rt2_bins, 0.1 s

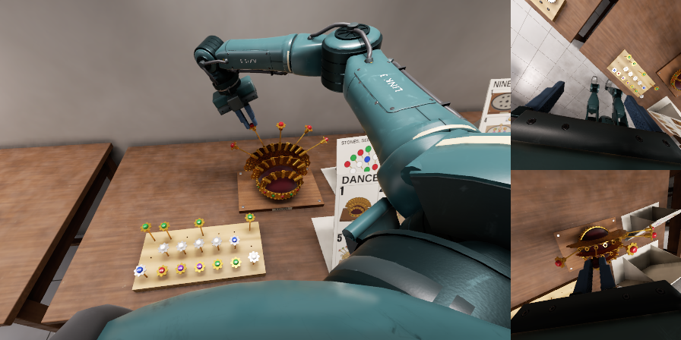R 545 -352 282, -20 -37 -91, -45 -79 42, 14. L 450 201 484, 0 0 -100, 0 -100 0, 110. Base. Head -36 46. Camera 95 -47 638, 57 -41 -72, -58 -81 0

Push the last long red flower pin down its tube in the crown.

0 127 127 124 127 130 128 255 128 128 128 128 128 128 0 128 128 128 128 128
